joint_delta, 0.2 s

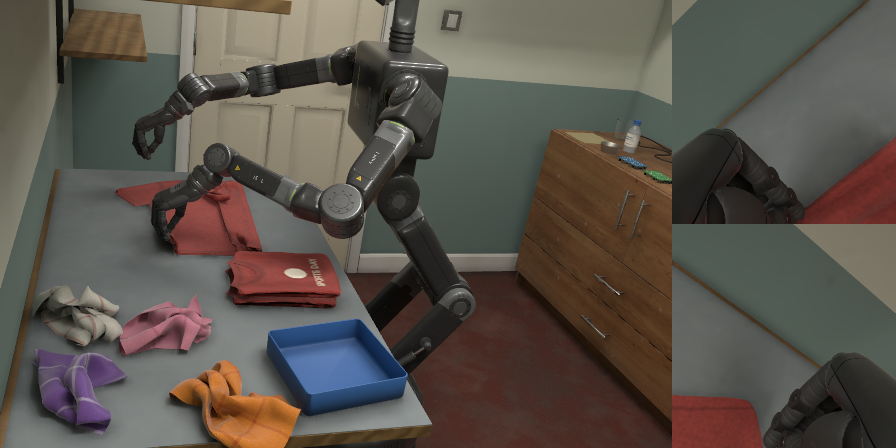R joints 67 31 -71 83 37 -66 54, 617 -147 112, 7 1 -100, 100 0 7, 0, tips 11 50 121, 20 44 122, 2 53 126, -13 51 121, -27 53 109. L joints 41 35 -45 93 25 -69 42, 566 209 53, 6 0 -100, -100 -1 -6, 0, tips 12 -47 123, 21 -47 125, 2 -50 127, -13 -47 121, -28 -49 110. Torso joints 343. Base. Camera 608 1755 784, -26 -88 -40, -97 22 13

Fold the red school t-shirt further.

R495534507588489454531500t505510495i501497499m502492496r500500500l500500500 L488513503538489487514500t508465479i497520490m503515492r500500500l500500500 B500500500
